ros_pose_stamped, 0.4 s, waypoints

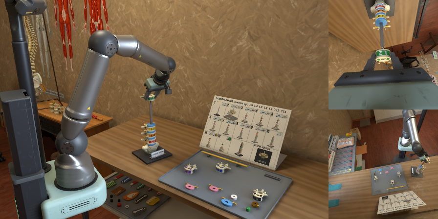R 485 190 324, -5 61 -79, -100 -7 0, 42. Base. Camera -198 -1058 754, 49 81 -33, 85 -52 -1
pose: {position: {x: 0.4847, y: 0.1895, z: 0.3236}, orientation: {x: -0.692, y: 0.645, z: 0.238, w: 0.219}}
gripper: {position: 0.0424}
base: {forward: 0.0000, left: 0.0000, turn_left: 0.000}

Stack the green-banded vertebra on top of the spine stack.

pose: {position: {x: 0.4847, y: 0.1893, z: 0.2529}, orientation: {x: -0.692, y: 0.645, z: 0.238, w: 0.219}}
gripper: {position: 0.0345}
base: {forward: 0.0001, left: -0.0001, turn_left: 0.000}
